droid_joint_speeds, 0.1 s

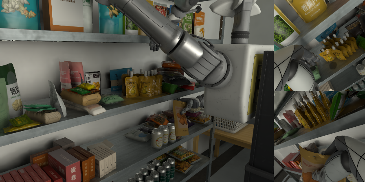R joints -12 34 -13 129 -102 47 -154, 353 -64 977, -17 90 -39, 98 21 4, 0, tips 16 37 135, 25 53 135, 6 53 137, -11 52 132. L joints 125 70 -60 134 -70 97 -85, 316 119 1318, 0 0 -100, -100 0 0, 104, tips 9 10 133, 25 -112 135, 6 -113 135, -11 -113 131. Torso joints 762. Camera -288 898 1334, 69 -69 -21, -70 -71 1

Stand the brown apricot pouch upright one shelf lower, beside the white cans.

[0.11, -0.45, -0.35, -0.20, -0.88, -0.10, 0.24, 1.00, 0.000, 0.000, 0.000, 0.000, 0.000, 0.000, 0.000, 0.000, 0.000, 0.000, 0.000, 0.000, 0.00, 0.00, 0.00, 0.00, 0.00, 0.00, 0.01, 0.00, 0.000, 0.000, 0.000, 0.000, 0.000, 0.000, 0.000, 0.000, 0.000, 0.000, 0.000, 0.000, 0.001]
